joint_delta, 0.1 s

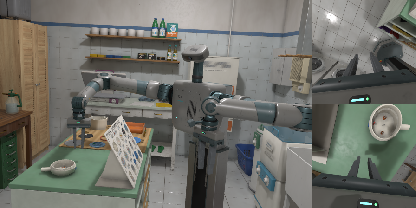R joints 104 56 -118 98 -85 72 -19, 606 -393 91, 1 0 -100, 86 -52 1, 30. L joints 109 75 -101 129 -82 93 -136, 437 394 200, 0 0 -100, -17 -99 0, 44. Torso joints 735. Base. Camera 1272 1002 640, -66 -73 -18, -75 66 5

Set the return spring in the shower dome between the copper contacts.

R524598487576474521499500 B500500500
